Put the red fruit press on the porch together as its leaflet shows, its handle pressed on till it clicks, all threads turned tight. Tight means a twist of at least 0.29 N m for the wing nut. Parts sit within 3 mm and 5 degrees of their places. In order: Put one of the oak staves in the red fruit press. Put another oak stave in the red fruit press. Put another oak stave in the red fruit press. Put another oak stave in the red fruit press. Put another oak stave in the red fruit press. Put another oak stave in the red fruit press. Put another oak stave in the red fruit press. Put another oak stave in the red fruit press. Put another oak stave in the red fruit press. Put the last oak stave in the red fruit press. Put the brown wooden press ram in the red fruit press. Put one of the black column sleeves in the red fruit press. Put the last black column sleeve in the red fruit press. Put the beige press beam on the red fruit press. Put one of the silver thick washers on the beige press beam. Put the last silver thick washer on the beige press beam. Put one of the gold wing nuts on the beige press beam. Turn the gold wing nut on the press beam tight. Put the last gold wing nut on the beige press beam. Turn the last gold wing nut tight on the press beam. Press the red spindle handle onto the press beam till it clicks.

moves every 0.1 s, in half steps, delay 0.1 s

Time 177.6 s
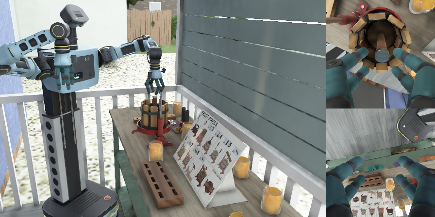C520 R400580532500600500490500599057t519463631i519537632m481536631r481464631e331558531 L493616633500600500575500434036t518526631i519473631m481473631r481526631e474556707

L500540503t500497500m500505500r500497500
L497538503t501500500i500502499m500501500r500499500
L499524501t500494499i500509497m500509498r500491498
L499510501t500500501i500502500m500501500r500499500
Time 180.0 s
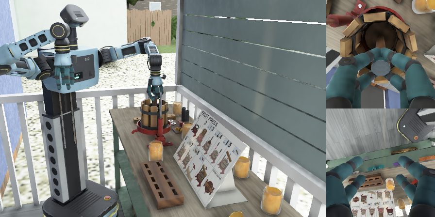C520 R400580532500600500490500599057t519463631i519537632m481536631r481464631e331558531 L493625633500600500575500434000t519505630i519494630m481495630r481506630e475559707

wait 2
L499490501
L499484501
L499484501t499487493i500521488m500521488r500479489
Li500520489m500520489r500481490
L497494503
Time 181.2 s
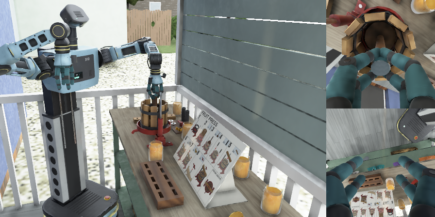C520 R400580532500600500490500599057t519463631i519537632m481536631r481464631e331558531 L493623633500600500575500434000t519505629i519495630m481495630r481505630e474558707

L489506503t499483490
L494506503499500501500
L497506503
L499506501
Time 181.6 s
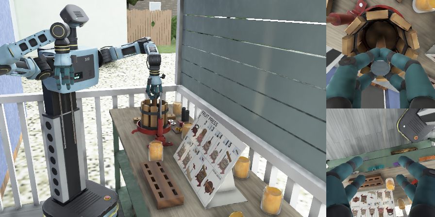C520 R400580532500600500490500599057t519463631i519537632m481536631r481464631e331558531 L492625633500600499575500434000t519505629i519495630m481495630r481505630e475559707

hold
hold
L497500503
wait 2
Lt500486492i500524485m500523485r500477486
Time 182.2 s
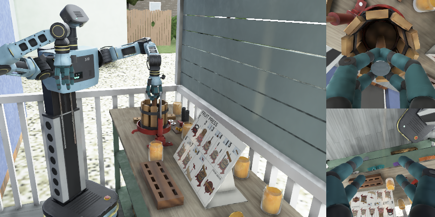C520 R400580532500600500490500599057t519463631i519537632m481536631r481464631e331558531 L492625633500600499575500434000t519505629i519495630m481495630r481505630e475559707

Lt500501498i500506495m500506495r500495495
Lt500519502i500484501m500483501r500517501
Lt500524501i500475501m500475501r500525501
Lt500521502i500474502m500477502r500524502
Li500484501r500515501
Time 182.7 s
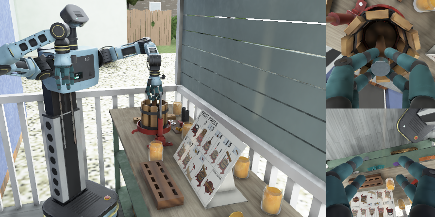C520 R400580532500600500490500599057t519463631i519537632m481536631r481464631e331558531 L492625633500600499575500434018t519519631i519485630m481484630r481516630e475559707

Lr500506500
Li500498500
hold
hold
L499476501t500495500i500510500m500505500r500490500
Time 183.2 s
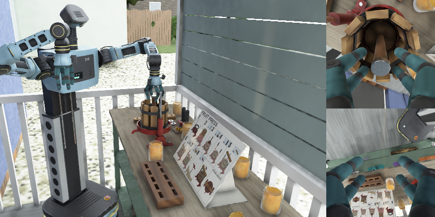C520 R400580532500600500490500599057t519463631i519537632m481536631r481464631e331558531 L492625633500600499575500434044t519530631i519469631m481470631r481530631e475559707

L499450501
L500422503500498500500t500495500i500505500m500505500r500495500
L505414510500496500500t500494500i500505500m500505500r500496500e489466503
L531444540500484500500m500505500
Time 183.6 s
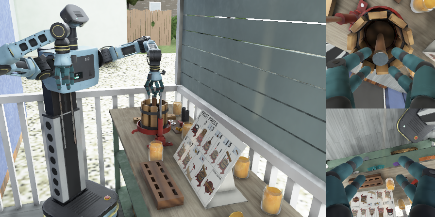C520 R400580532500600500490500599057t519463631i519537632m481536631r481464631e331558531 L492614633500600499576500435030t519524631i519477631m481476631r481522631e473556708

L560490576501472499500t500496499i500507499m500506499r500494499
L581534601503458500500t500498500i500501500m500503500r500499500
L588560611501450501500
L589572612500442500500
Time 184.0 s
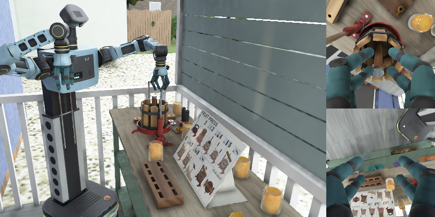C520 R400580532500600500490500599057t519463631i519537632m481536631r481464631e331558531 L504616648499600499588500452023t519520631i519481631m481480631r481519631e472559717

L588574611501438499500
L587574609501436499500
L587574609503436497500e496526521
L589574609503436497500
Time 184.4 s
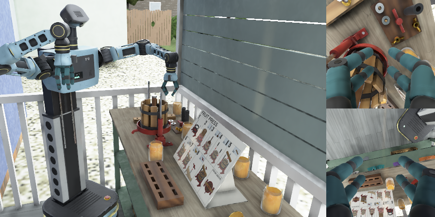C520 R400580532500600500490500599057t519463631i519537632m481536631r481464631e331558531 L520629666499600499599501488024t519520631i519480631m481480631r481520631e470565725

L589574609503438497500
L586572607501446499500
L579568600500454497500
L565556583501466496500
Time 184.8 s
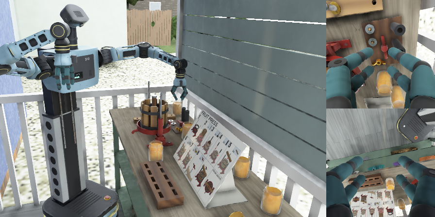C520 R401580532500600500490500599057t519463631i519537632m481536631r481464631e331558531 L533640683499600500598501518024t519520631i519480631m481480631r481520631e471569725

L548542562501478496500
L526522536503488497500
L512510517
L502502504
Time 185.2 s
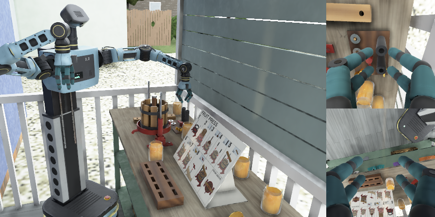C520 R401580533500600500490500599057t519463631i519537632m481536631r481464631e331558531 L541647693500600500595500531024t519520631i519480631m481480631r481520631e473573722

hold
hold
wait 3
L499498499
hold
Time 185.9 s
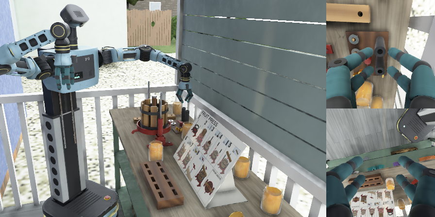C520 R400580533500600500490500599057t519463631i519537632m481536631r481464631e331558531 L542648693500600501595499532024t519520631i519480631m481480631r481520631e473573721

hold
hold
L496518499
L496538499497500500500
L496552499
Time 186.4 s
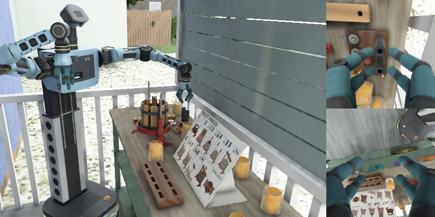C520 R400580533500600500490500599057t519463631i519537632m481536631r481464631e331558531 L542649693500600501595500532024t519520631i519480631m481480631r481520631e473574721

L499554499
L497550500
L497542500
L497526500
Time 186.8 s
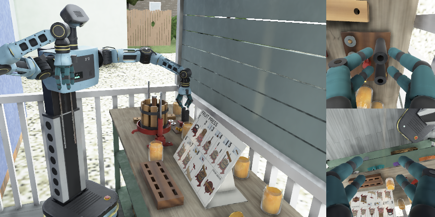C520 R401580532500600500490500599057t519463631i519537632m481536631r481464631e331558531 L542658693500600499595500531024t519520631i519480631m481480631r481520631e474577719

hold
hold
hold
Lt500494500i500505500m500505500r500495500
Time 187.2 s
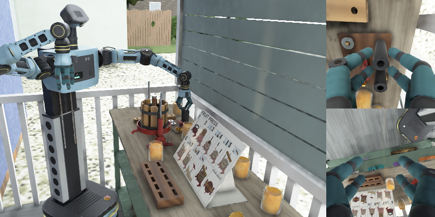C520 R400580533500600500490500599057t519463631i519537632m481536631r481464631e331558531 L542661692500600499595500532024t519520631i519480631m481480631r481520631e474579718

hold
Lt500494500i500506500m500505500
Lt500494500i500506500m500505500r500495500
Lt500494500i500505500m500505500r500495500
